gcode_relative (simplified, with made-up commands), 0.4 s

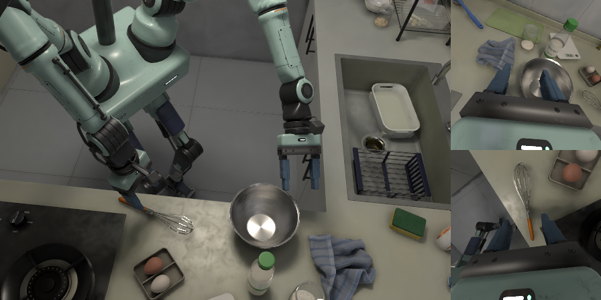R 295 -263 116, 20 9 -97, 28 -96 -3, 61. L 578 -13 161, 59 -60 -54, -69 -72 5, 61. Camera 720 -506 985, -34 45 -82, 76 65 4

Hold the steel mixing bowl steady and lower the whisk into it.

T1 G91 G1 X0.4 Y-0.4 Z-5.2 A-1.3 B1.0 C-0.3 S61.4
T2 G91 G1 X2.8 Y-1.3 Z-5.5 A0.3 B0.5 C0.0 S61.4
